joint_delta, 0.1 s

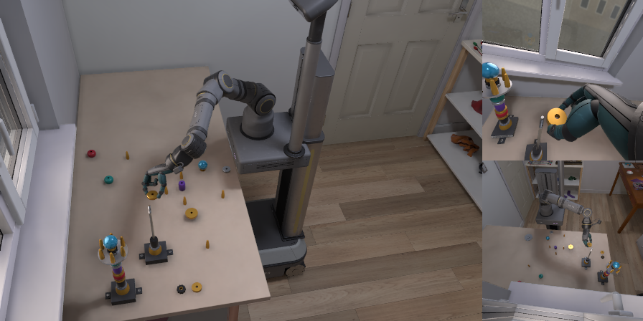R joints -19 50 56 67 -85 68 124, 522 419 313, 26 43 -86, 86 -52 -1, 20, tips 13 16 104, 13 60 105, 5 38 55. Torso joints 573. Base. Camera 496 1432 1453, -18 -69 -70, -98 21 5

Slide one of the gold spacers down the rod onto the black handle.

R447549484405491509466484t500505499i501496499m500500500
